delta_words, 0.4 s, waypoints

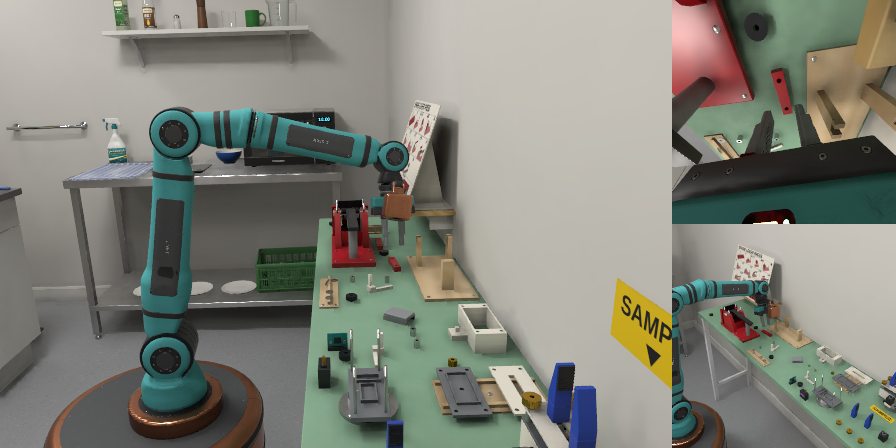R 144 419 1342, 2 98 -21, 99 0 10, 31. Camera 490, -1 26 96, 100 3 0

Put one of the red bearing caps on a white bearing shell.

R down 47
